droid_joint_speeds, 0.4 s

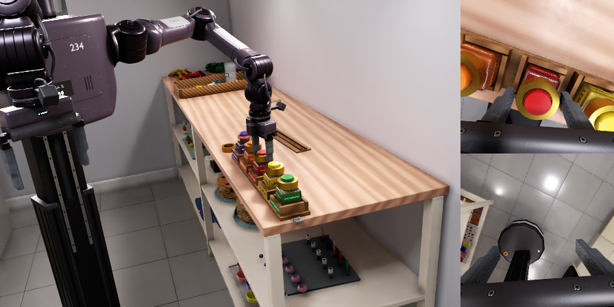R joints -40 140 51 107 -76 34 149, 464 -216 360, 0 0 -100, 0 -100 0, 110. L joints 66 99 -93 106 -63 -3 169, 300 510 98, 0 0 -100, 96 -28 0, 66. Torso joints 860. Base. Camera 1210 -482 639, -68 63 -36, 71 70 -10

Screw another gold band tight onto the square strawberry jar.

[0.00, 0.00, 0.00, 0.00, 0.00, 0.00, 0.00, 0.00, 0.00, 0.00, 0.00, -0.01, 0.00, 0.00, 0.02, 0.76, 0.000, 0.000, 0.000, 0.000]
